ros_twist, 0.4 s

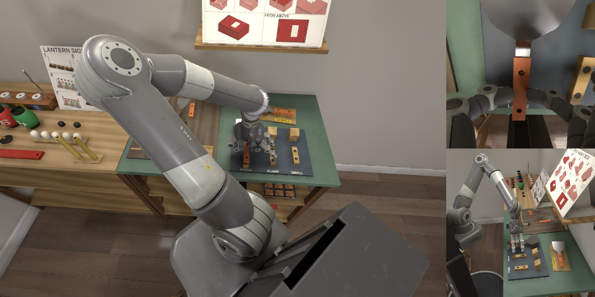R 298 -270 60, -3 -2 -100, -68 -73 3, 16, tips 0 -21 158, 30 111 167, 0 18 160, -30 117 163. Base. Head -40 56. Camera -5 111 771, 43 -36 -83, -64 -77 0

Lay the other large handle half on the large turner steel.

twist: {linear: {x: -0.001, y: -0.001, z: -0.016}, angular: {x: 0.01, y: -0.01, z: 0.00}}
gripper: {position: 0.001}
thumb: {thumb_x: 0.000, thumb_y: 0.000, thumb_z: 0.000}
index: {index_x: 0.000, index_y: 0.000, index_z: 0.000}
middle: {middle_x: 0.000, middle_y: 0.000, middle_z: 0.000}
ring: {ring_x: 0.000, ring_y: 0.000, ring_z: 0.000}
cmd_vel: {linear: {x: 0.000, y: 0.000}, angular: {z: 0.000}}
head: {pan: 0.00, tilt: 0.00}
